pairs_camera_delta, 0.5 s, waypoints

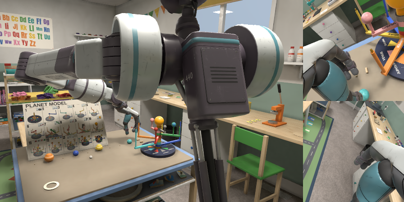R 272 -121 1587, -4 98 20, -29 -20 93, 119, tips 21 -14 152, 30 130 154, 6 130 155. L -124 181 1319, -4 98 19, -68 11 -72, 39, tips 21 -28 153, 34 -88 154, 9 -88 155. Camera 536, 3 -98 -20

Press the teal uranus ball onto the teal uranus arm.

R: position x=+1 y=+0 z=+0 rotation rx=-0.3 ry=+0.1 rz=-0.1 thumb thumb_x=+0 thumb_y=+0 thumb_z=+0 index index_x=+0 index_y=+0 index_z=+0 middle middle_x=+0 middle_y=+0 middle_z=+0 | L: position x=-8 y=+12 z=+0 rotation rx=+0.2 ry=-0.1 rz=+0.1 thumb thumb_x=+0 thumb_y=+0 thumb_z=+0 index index_x=+0 index_y=+0 index_z=+0 middle middle_x=+0 middle_y=+0 middle_z=+0
